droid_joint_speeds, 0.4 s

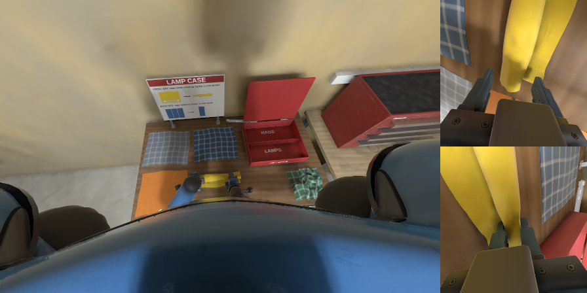R joints -52 -27 96 -48 -48 -11, 331 -99 30, 71 0 -71, 71 0 71, 24. L joints -33 -23 108 -11 -67 -54, 327 100 52, 35 -1 -94, -94 0 -35, 64. Torso joints 834. Base. Head -6 63. Camera 93 -7 920, 45 -5 -89, -10 -99 0

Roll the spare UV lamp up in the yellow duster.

[0.01, 0.00, 0.00, 0.00, 0.01, 0.00, 0.83, 0.34, 0.40, -0.19, 0.42, -0.80, -0.44, 0.32, 0.000, 0.000, 0.000, 0.000, 0.00, 0.00]
